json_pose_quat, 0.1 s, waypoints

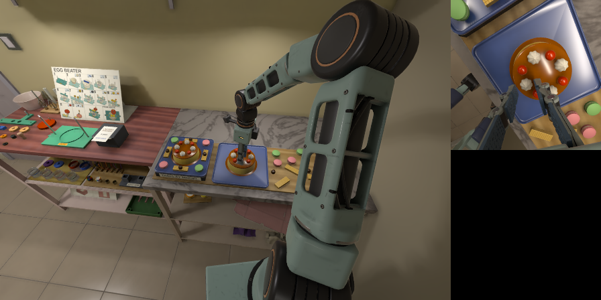R 507 3 109, 0 0 -100, 90 -44 0, 35. Base. Camera 0 127 695, 69 -7 -72, -10 -99 0
{"arm": {"position": [0.507, 0.003, 0.109], "rotation": [0.001, -0.850, -0.527, 0.002], "gripper": 0.035}, "base": [0.000, 0.000, 0.000]}

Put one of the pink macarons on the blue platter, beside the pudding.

{"arm": {"position": [0.514, -0.028, 0.149], "rotation": [0.001, -0.867, -0.497, 0.002], "gripper": 0.051}, "base": [0.000, 0.000, 0.001]}
